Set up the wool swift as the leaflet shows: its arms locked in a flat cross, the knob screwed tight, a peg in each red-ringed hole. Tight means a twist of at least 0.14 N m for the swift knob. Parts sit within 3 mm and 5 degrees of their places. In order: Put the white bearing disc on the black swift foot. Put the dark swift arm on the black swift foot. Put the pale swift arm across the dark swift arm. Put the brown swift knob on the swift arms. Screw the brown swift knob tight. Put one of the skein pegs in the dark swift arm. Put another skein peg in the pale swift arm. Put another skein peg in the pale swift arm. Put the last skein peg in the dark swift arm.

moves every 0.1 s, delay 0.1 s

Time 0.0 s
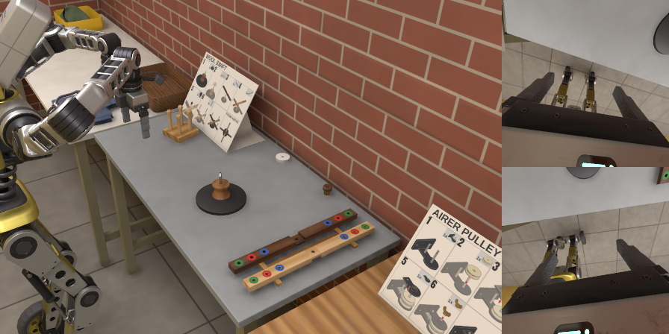C534 R418684573500600500562500422110e399638504 L386700645500600500562500422110e328656687

hold
B500500498
B500500492
B500500484
B500500476
R500500499 B500500468
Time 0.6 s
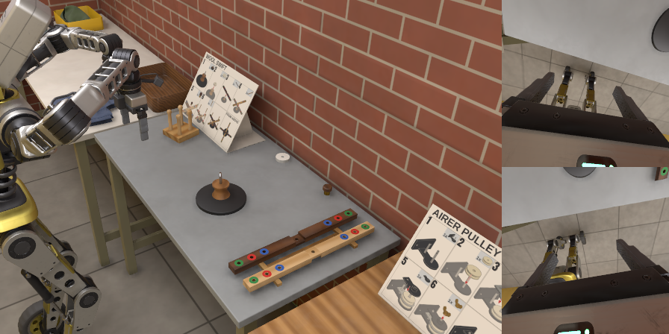C534 R417684568500600500559500419110e396638500 L389700642500600500559500419110e333656686

B499500461
L500500499 B499500454
B499500447
L501500499 B500500441
R500500499 B500500436
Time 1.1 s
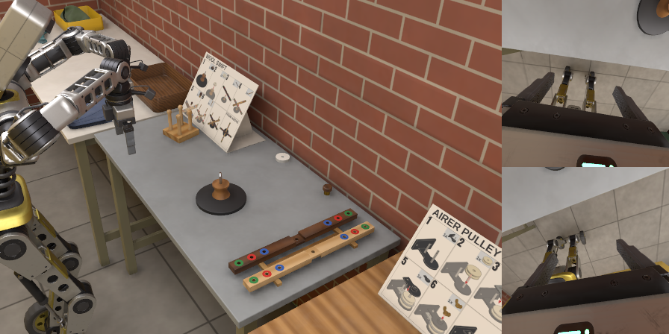C534 R413684548500600500543500410110e379638485 L399700625500600500543500410110e352656679

B499500432
B499500428
B499500424
B499500421
B499500419
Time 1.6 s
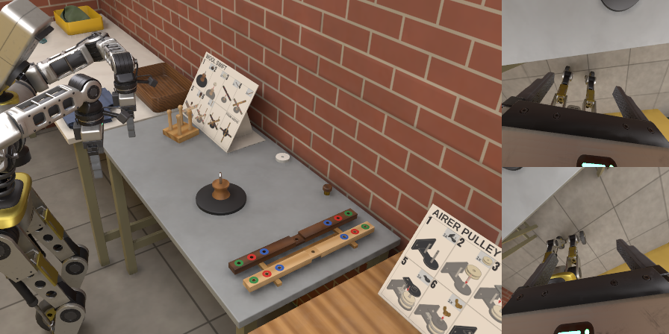C534 R399684520500600500516500401110e349639468 L407700598500600500516500401110e377656663

B500500418
B500500418
L500500500 B499500419
B499500420
R499500500 B499500421
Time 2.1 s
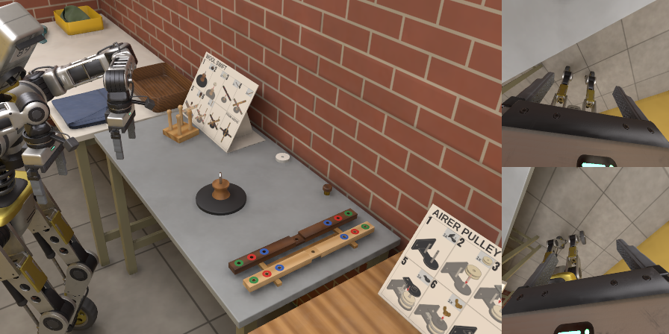C534 R376684495500600500485500401110e312639461 L407700567500600500485500401110e399656637

B499500424
B499500428
B499500433
B499500438
B500500443
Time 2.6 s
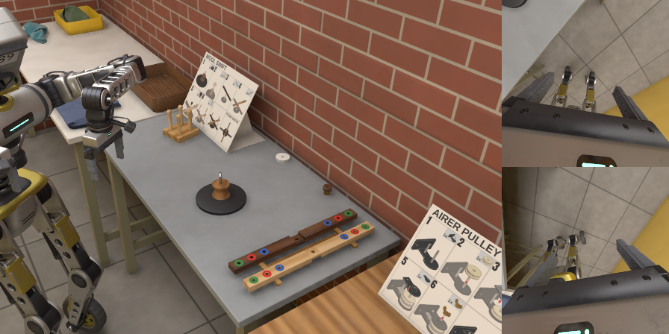C534 R350684480500600500459500409110e280639464 L400700541500600500459500409110e410656611

B500501449
R501500500 B500501455
L501500501 B499500462
B499499470
R500500500 B500500478
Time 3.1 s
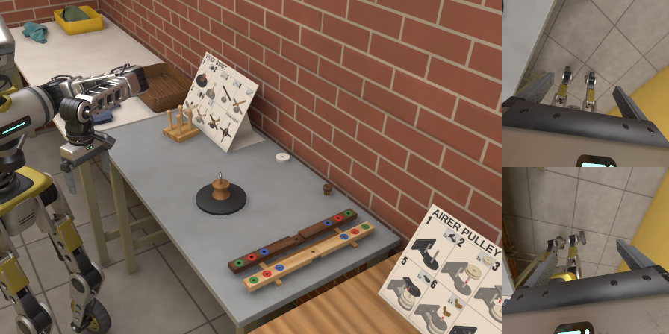C534 R333684474500600500445500416110e261639470 L392700527500600500445500417110e414656594

L500500501 B500500486
R502500501 B500500493
B504500498
L500500500 B513500500
B523500500
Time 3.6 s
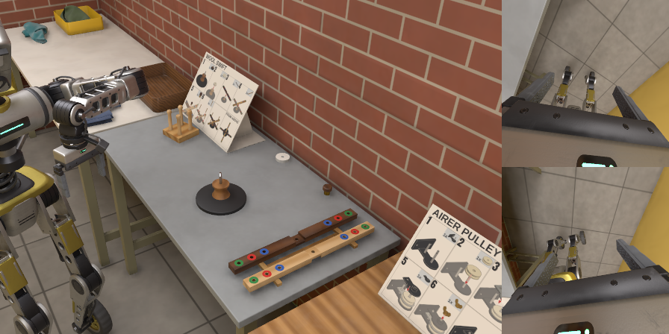C534 R332683473500600500443500418110e261638470 L392700524500600500443500418110e416656591

B533500500
B542500500
B550500500
B557500500
B562500499
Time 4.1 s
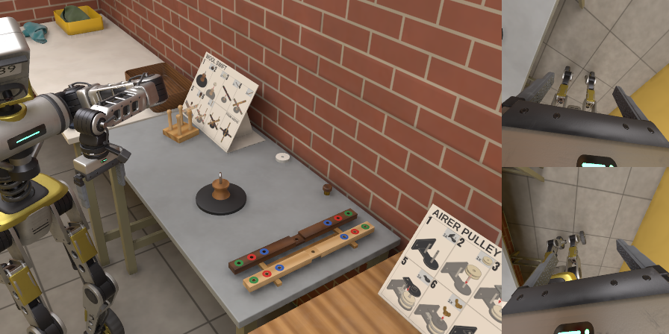C534 R352683459500600500443500418110e280638457 L412700510500600500443500418110e436656577

B565500499
B566500500
B567500500
B565500500
B562500499
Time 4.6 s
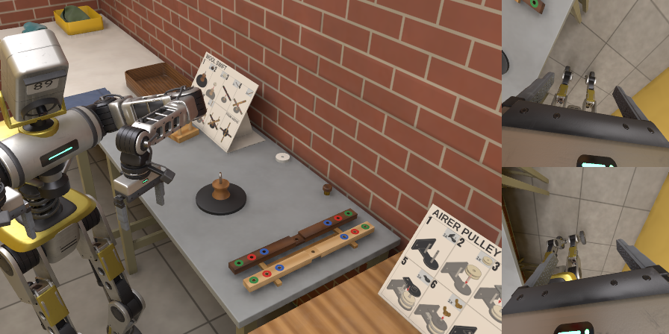C534 R382684438500600500443500418110e310638436 L442700488500600500443500418110e466656556

B558500499
B552500500
B545500500
B536500500
B526500500
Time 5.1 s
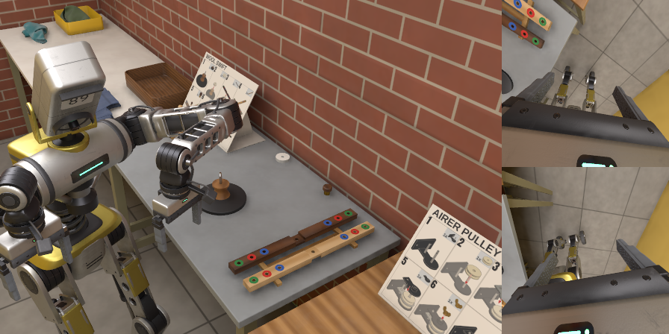C534 R404684422500600500443500418110e332638420 L464700473500600500442500418110e488656540

B516500500
hold
hold
hold
hold
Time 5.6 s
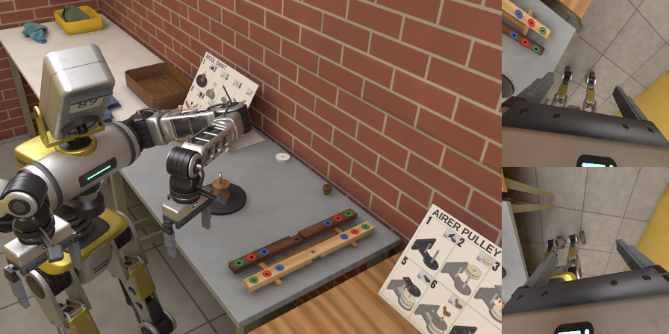C534 R407683420500600500443500418110e335638418 L467700471500600500442500418110e491656538

hold
hold
R500504500e500505500 L500504500e500505500
R500512500e500512500 L500512500e500513500
R500520500e500519500 L500521500e500519500
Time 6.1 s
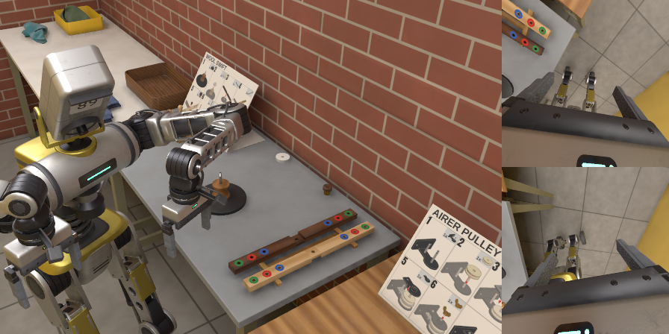C534 R407686420500600500443500418110e335641418 L467702471500600500442500418110e491659538

R500526500e500523499 L500526500e501523500
R500526500e500523499 L500525500e501523500
R500522500e500521500 L500521500e500521500
R500520500e500521500 L500521500e500521500
R500520500e500521500 L500520500e500521500
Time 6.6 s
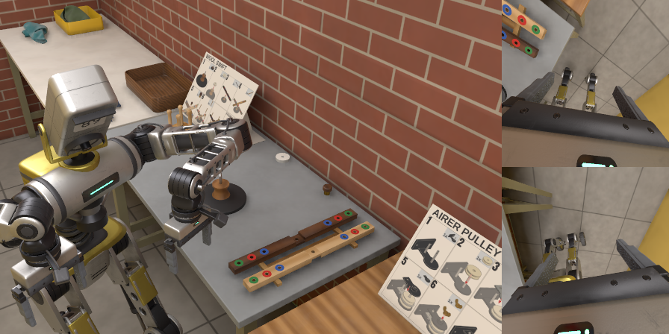C534 R407699420500600500443500418110e335653418 L467716471500600500442500418110e491671538

R500516500e500519501 L500516500e499518500
R500508500e501512502 L500507500e499511500
hold
hold
L500501500
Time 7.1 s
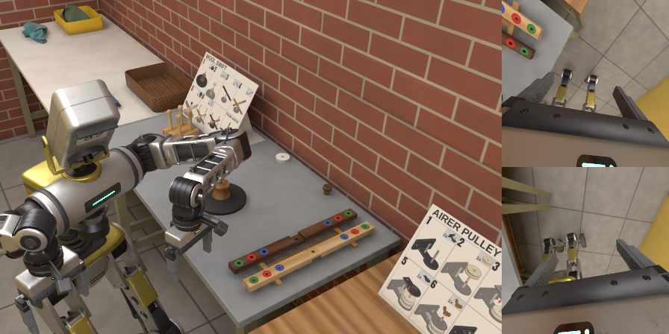C534 R407703420500600500443500418110e335658418 L467719471500600500442500418110e491676538

hold
L500501501500500500468
L502502507500499500500
R500500500 L505503516500498500500
L510505529500497499500
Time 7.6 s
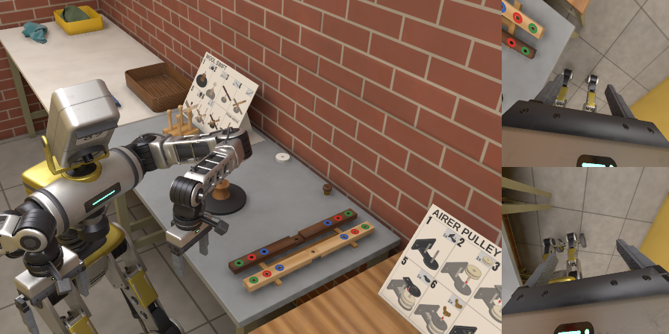C534 R407703420500600500443500418110e335658418 L468720474500600500444500417078e492676541

L514507541500496498500
L516508548501494498500
L516509550501494499500e508504550
L517509551501494499500
L517508551500494498500
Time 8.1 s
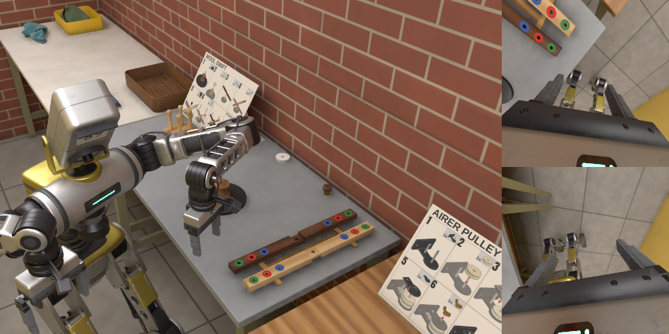C534 R407703420500600500443500418110e335658418 L477725499503600500452502412078e498679567

L517509551500494498500
L517509551501494498500
L516509552501495498500
L517509552501495498500
L517509551501494498500
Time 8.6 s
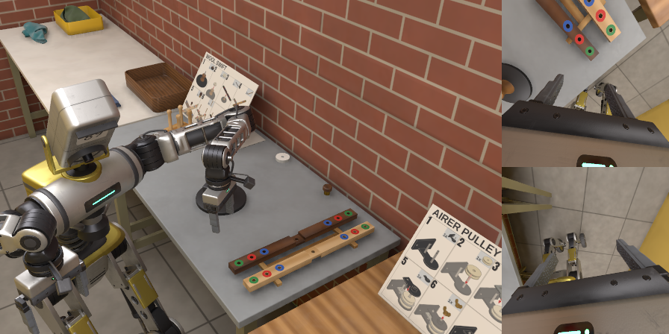C534 R407703420500600500443500418110e335658418 L486730528507600501462503408078e492688597

L517508551500494498500
L517508551500494498500
L517509551501494498500
L517509551501494499500
L517509551500494498500
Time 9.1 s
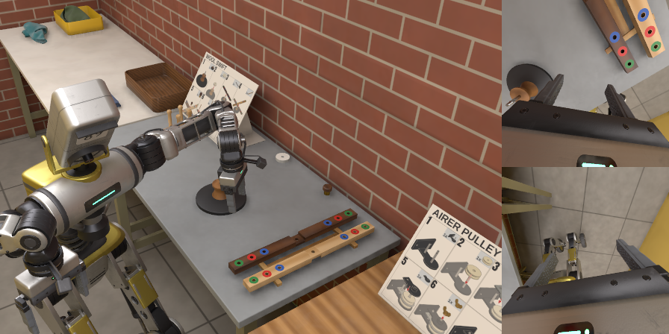C534 R407703420500600500443500418110e335658418 L495735556510599502473504404078e473698623

L517509551500494498500
L517508551500494498500e459515523
L517508551500494498500e462516519
L517509551500494498500e464513515
L516509551500494498500e468510511
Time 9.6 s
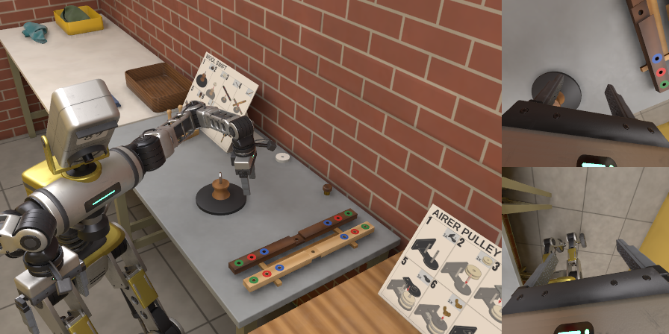C534 R407703420500600500443500418110e335658418 L504739584513599502484504401078e451705635

L517508551500494498500e473508508
L517509551500494498500e477507506
L518509551500494497500e481505504
L517509551500494497500e487503502
L517508551500494498500e493502501
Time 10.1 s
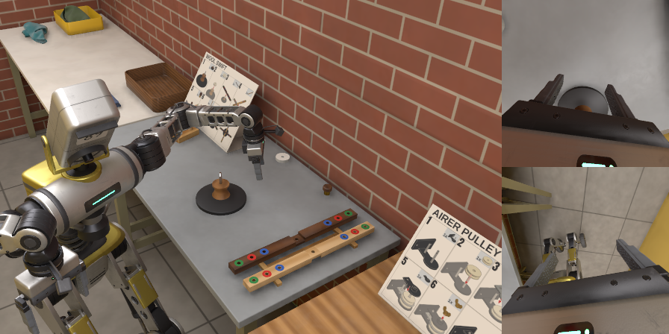C534 R407703420500600500443500418110e335658418 L513744612517599502495503400078e439709638

L518508551500494498500e495501501
L518509551500494498500
L517509551500494497500
L518508550500495497500e508502498
L518508550499494498500
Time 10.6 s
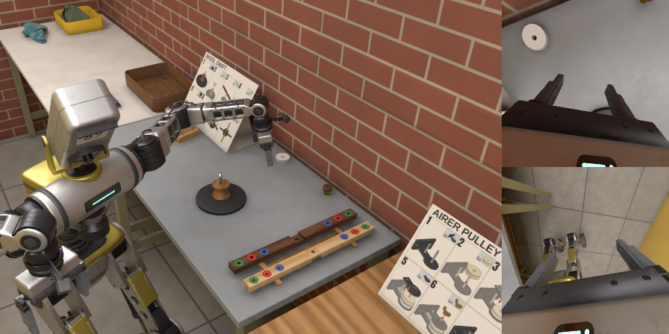C534 R407703420500600500443500418110e335658418 L522749641520598503506502400078e440709638

L519508550499494498500
L517508549500494497500
L517507545500495497500
L514505535500496498500
L511503523500497498500
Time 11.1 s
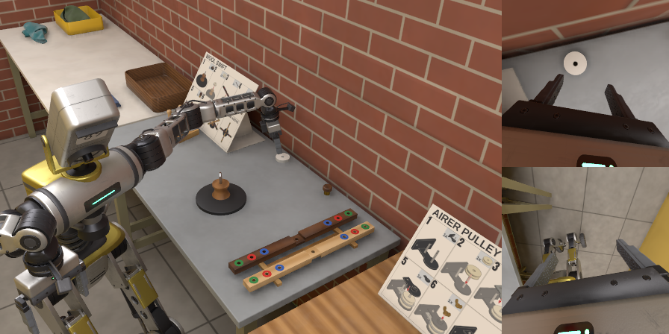C534 R407703420500600500443500418110e335658418 L530754666523597503516500401078e451706635

L507501512
hold
hold
hold
hold
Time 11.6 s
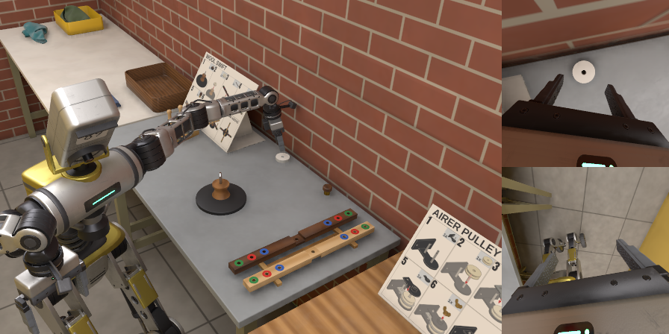C534 R407703420500600500443500418110e335658418 L531754669524597504517500401078e454705634

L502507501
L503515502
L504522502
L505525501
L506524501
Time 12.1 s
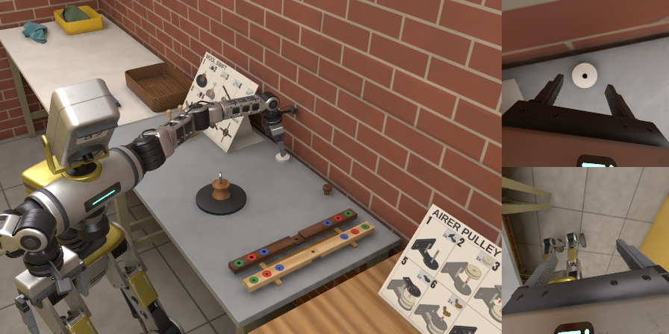C534 R407703420500600500443500418110e335658418 L533763670524597504517500401078e457706633

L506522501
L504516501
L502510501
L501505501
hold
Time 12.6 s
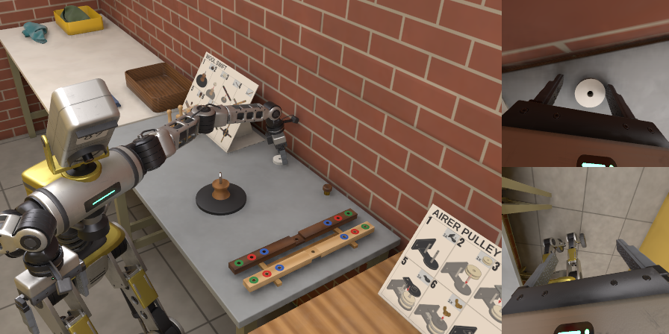C534 R407703420500600500443500418110e335658418 L535770670524597504517500401078e461706631

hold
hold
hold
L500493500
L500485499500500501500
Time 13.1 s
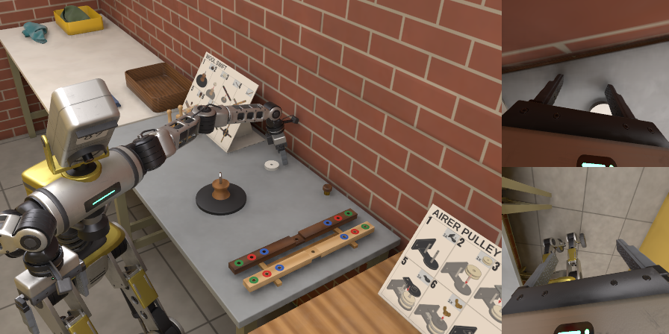C534 R407703420500600500443500418110e335658418 L535769670524597504517500401078e461706631

L497475497500500503500
L494469494500500505500
L488469488498500510500
L483475483497499514500
L485486484498500514500
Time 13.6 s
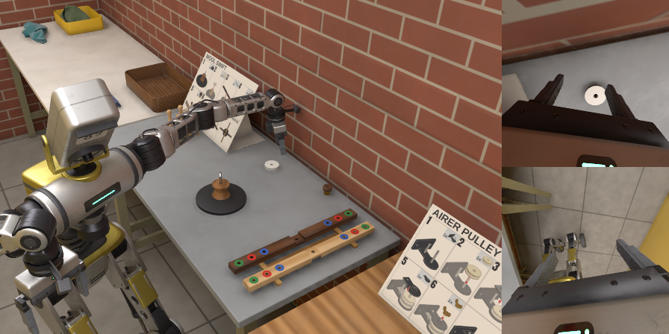C534 R407703420500600500443500418110e335658418 L531756666513599502517500401078e460704631

L488496488499500511500
L493500493499500506500
hold
hold
hold
hold
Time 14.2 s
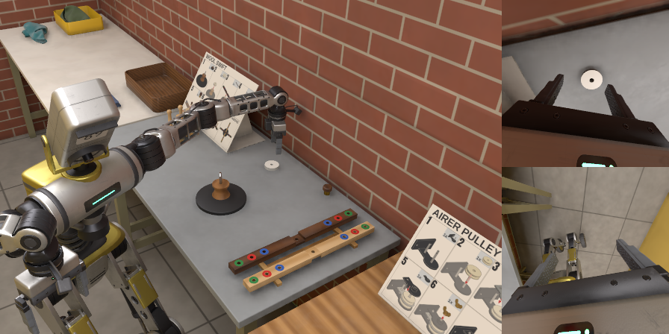C534 R407703420500600500443500418110e335658418 L527754662500600500517500401078e462702630

L497506495
L494513489e487509507
L491519487
L492523488
L494526492
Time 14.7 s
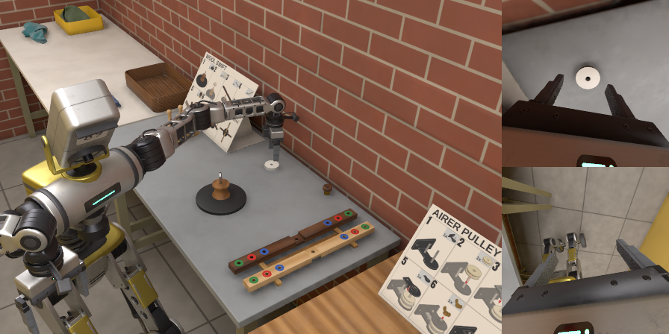C534 R407703420500600500443500418110e335658418 L524761657500600501517501401078e455706633

L498526496
L500521499
L500513500
L500506500
hold
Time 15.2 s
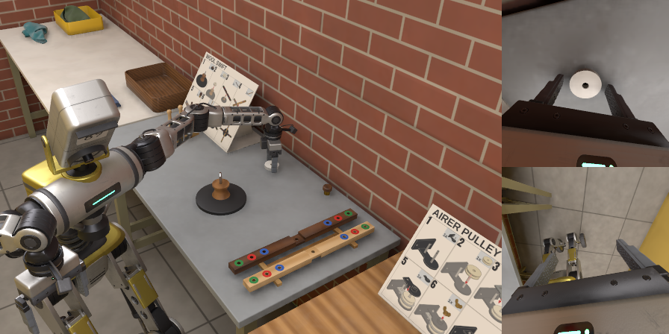C534 R407703420500600500443500418110e335658418 L523771656500600500517500401078e455707633

hold
L500500500500500500460
L500500500500500500460
L500500500500500500460
L500500500500500500490
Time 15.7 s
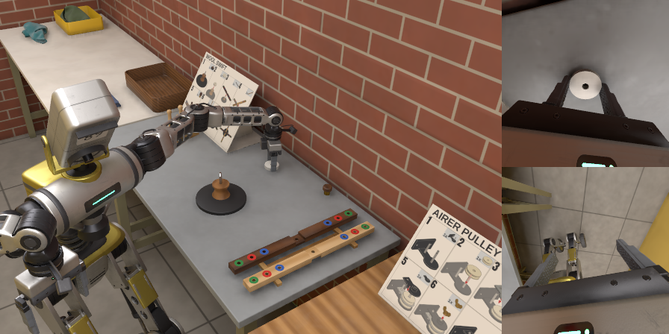C534 R407703420500600500443500418110e335658418 L523771656500600500517500401055e455707633

L500500500500500500490
L500500500500500500490
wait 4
L500491500
L499482498
L493473491
L486467484e479505507
L478467477
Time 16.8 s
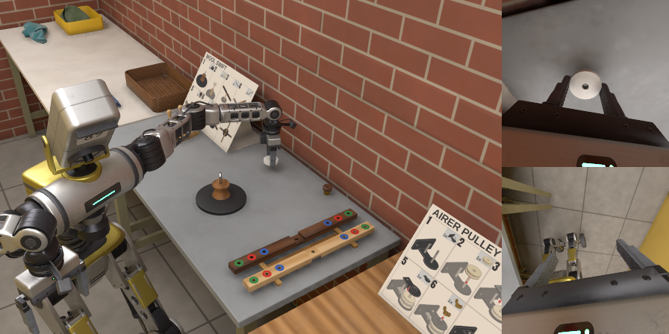C534 R407703420500600500443500418110e335658418 L520760652501600501517501401055e450707635

L473471470
L470473467e473499507
L470474466e474489506
L470475466e472478506
L470475466e475473505
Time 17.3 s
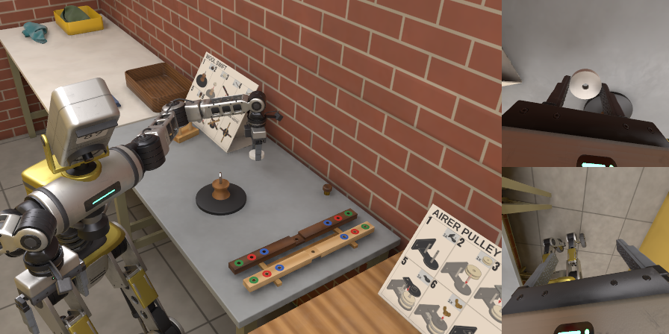C534 R407703420500600500443500418110e335658418 L505745635501600501517501402055e433703639

L469476465e476473501
L469479463e477476500
L467486462
L467493462
L468502463
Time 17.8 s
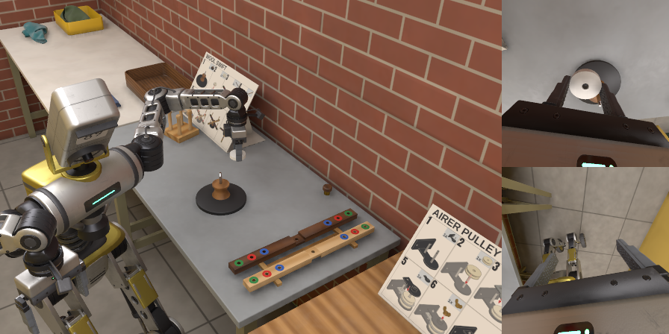C534 R407703420500600500443500418110e335658418 L487735616501600501517501401055e421694639

L471508466e485505499
L478508474
L486506483
L493503491
L498501497499500501500
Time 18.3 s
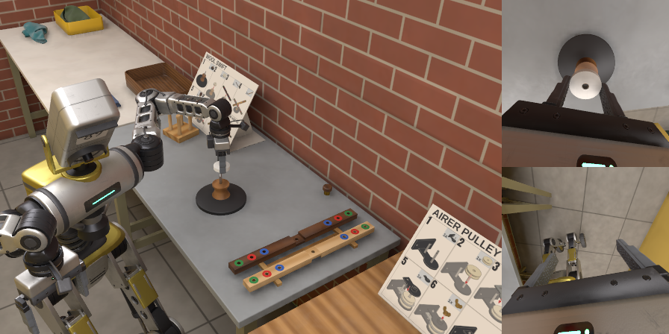C534 R407703420500600500443500418110e335658418 L477738604500600501517501401055e415695639

hold
hold
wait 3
L499501500
L499504500
L499505499
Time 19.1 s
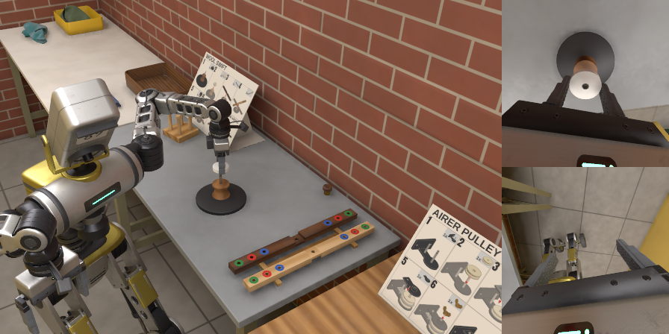C534 R407703420500600500443500418110e335658418 L477739604500600500517500401055e415695639

L499505499
L499505500
L499506500
L500506500
L500505500
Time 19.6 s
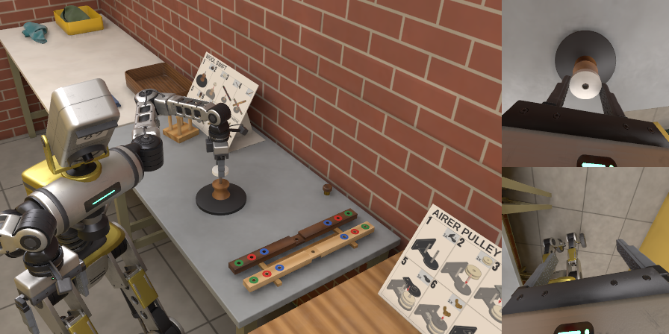C534 R407703420500600500443500418110e335658418 L477742604500600500517500401055e415695639

L500505500
L500506500
L500506500500500499500
L500506500
L500505500
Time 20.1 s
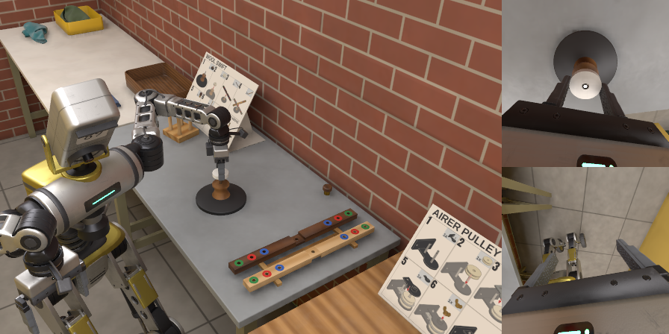C534 R407703420500600500443500418110e335658418 L477745604500600500517500401055e414696639

L500505500500500499500
L500506500
L500506500
L500505500
L500505500
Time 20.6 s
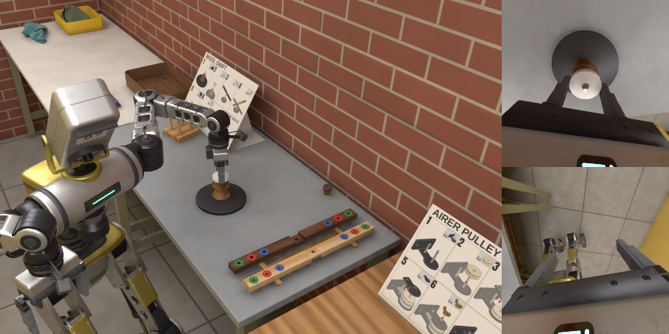C534 R407703420500600500443500418110e335658418 L477748604501600500517500401055e413696639

L500505500
L500506500
L500506500
L500505500
L500505500501500500500
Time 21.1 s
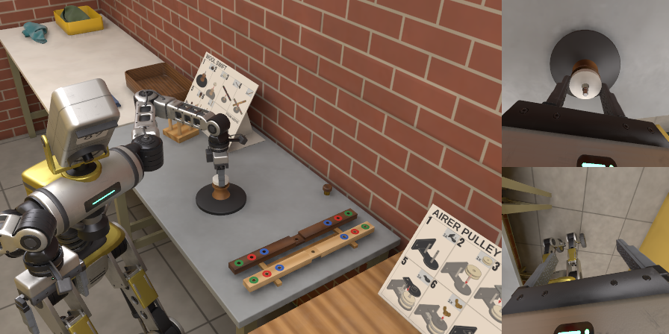C534 R407703420500600500443500418110e335658418 L477752604501600500517500401055e413696639

L500506500
L500505500
L500503500
hold
hold
L500501500500500500515
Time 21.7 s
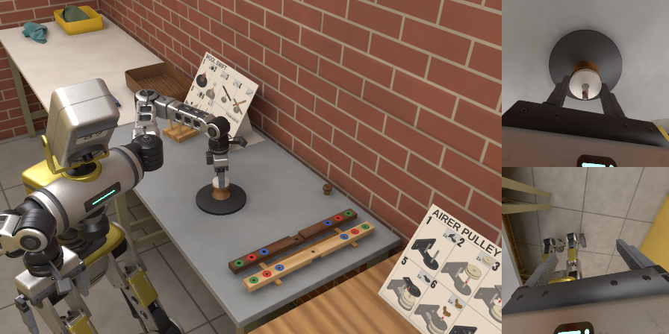C534 R407703420500600500443500418110e335658418 L477753604501600501517501401055e413696639

hold
hold
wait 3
L500491500500500500494
L500480499
L503468497e506499501
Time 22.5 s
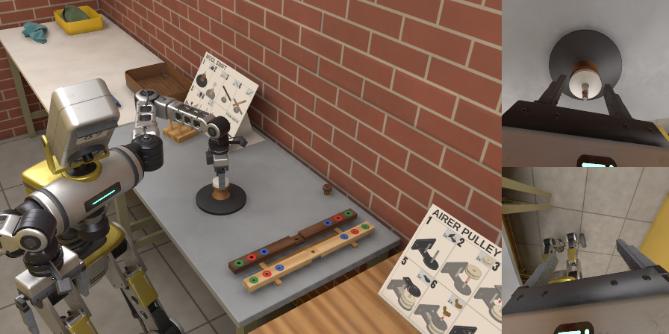C534 R407703420500600500443500418110e335658418 L477751604501600501517501401064e413695639

L509463492500499500500e519499502
L522472481500496500500e539495503
L533486470500494501500e556494502
L539496465500493501500e565497496
L540501464500493500500e563499490
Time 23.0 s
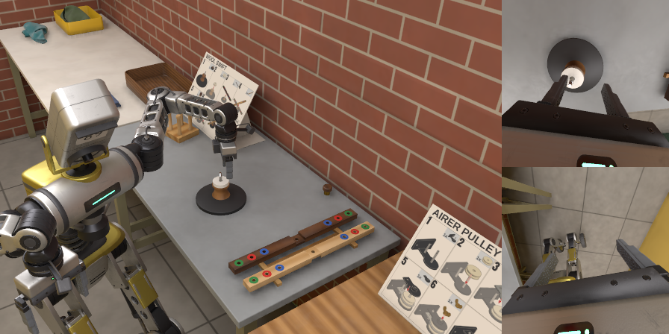C534 R407703420500600500443500418110e335658418 L488737594501600501523501403064e436693639

L539504464499493500500e559503485
L539505464499493500500e556508481
L540505464500493499500
L540505464500493499500
L539506464500493500500
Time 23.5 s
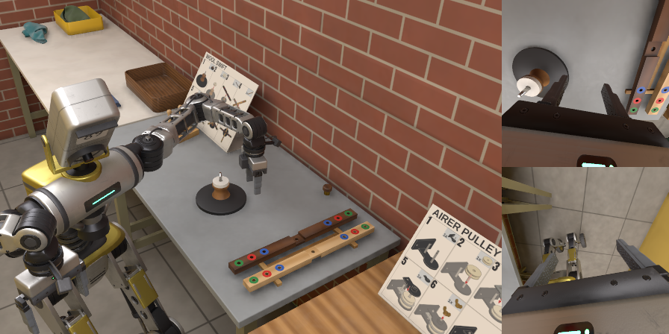C534 R407703420500600500443500418110e335658418 L507739576500600501535501406064e462696630

L539507465500493500500
L539509465500493499500
L539510465499493499500
L537511467499493499500
L534510471500494499500
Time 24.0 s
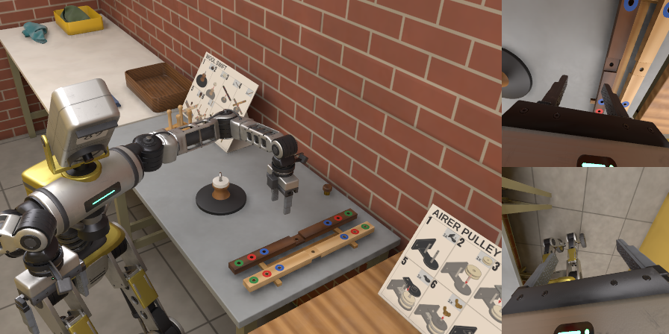C534 R407703420500600500443500418110e335658418 L530744554499600500549501413064e487703607

L526508478500496499500
L517505486500497499500
L509502494
hold
L501500500
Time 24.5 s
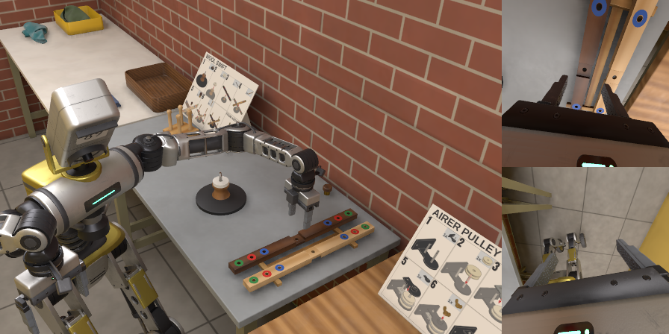C534 R407703420500600500443500418110e335658418 L540747546499600500554501416064e493705598

hold
hold
L499510501500500500494
L498520502500499500500
L498526502
L499529501
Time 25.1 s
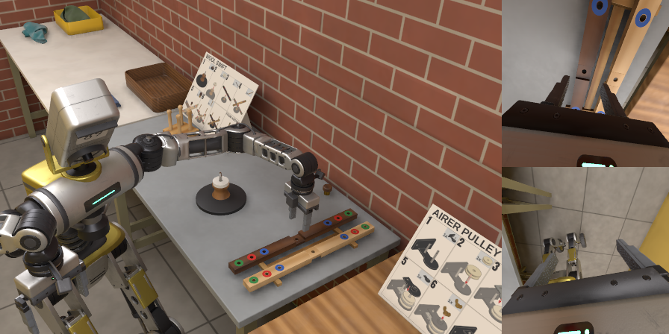C534 R407703420500600500443500418110e335658418 L540752546500600500554501416058e492706599

L499531501e498504503
L500529501
L500522500
L500515500
L500507500500499499500
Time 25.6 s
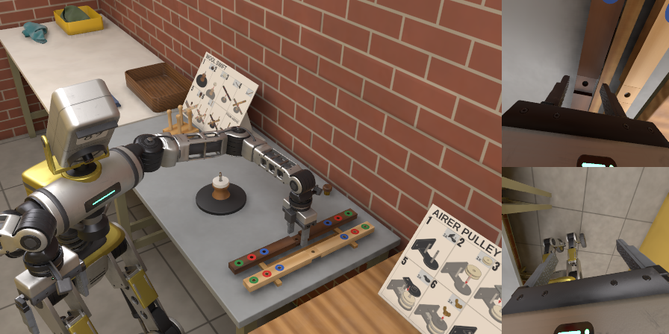C534 R407703420500600500443500418110e335658418 L540767546499600500555501416058e491710599

hold
L500500500500500500500
hold
L500500500500500500460
L500500500500500500460
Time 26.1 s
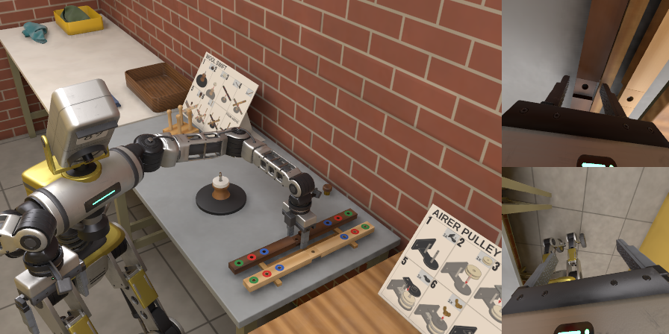C534 R407703420500600500443500418110e335658418 L540769546500600500555500417053e491710600

L500500500500500500463
hold
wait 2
L500491500
L499481501500501500500
L491471508500507500500
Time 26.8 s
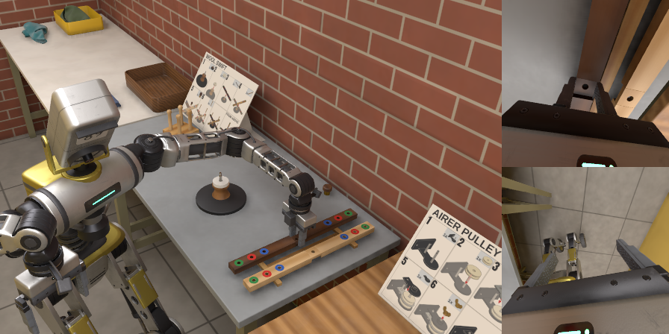C534 R407703420500600500443500418110e335658418 L540766546500600500555500416036e491709600

L482467517500513500500
L473469525500519500500
L467474530500523500500
L464478532500525501500
L464479533500525501500
